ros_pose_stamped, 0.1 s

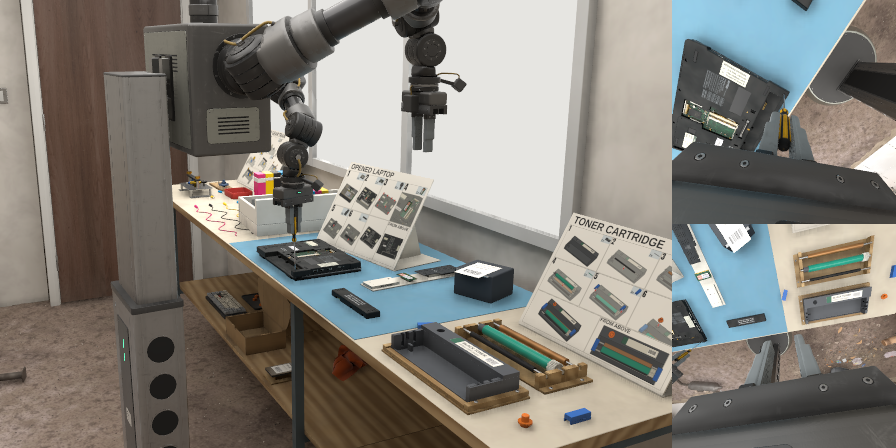R 448 -291 1242, 0 0 -100, -1 -100 0, 30. L 350 179 957, 0 0 -100, -97 -24 0, 14. Base. Camera -498 -1609 1457, 47 85 -24, 88 -48 0
right_pose: {position: {x: 0.4484, y: -0.2907, z: 1.2415}, orientation: {x: 1.000, y: -0.003, z: 0.001, w: 0.001}}
right_gripper: {position: 0.0299}
left_pose: {position: {x: 0.3500, y: 0.1787, z: 0.9575}, orientation: {x: 0.788, y: -0.616, z: 0.003, w: 0.001}}
left_gripper: {position: 0.0136}
base: {forward: 0.0000, left: 0.0000, turn_left: 0.000}

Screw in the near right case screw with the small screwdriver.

right_pose: {position: {x: 0.4492, y: -0.2906, z: 1.2415}, orientation: {x: 1.000, y: -0.003, z: 0.001, w: 0.000}}
left_pose: {position: {x: 0.3521, y: 0.1799, z: 0.9544}, orientation: {x: 0.594, y: -0.804, z: 0.002, w: 0.001}}
left_gripper: {position: 0.0000}
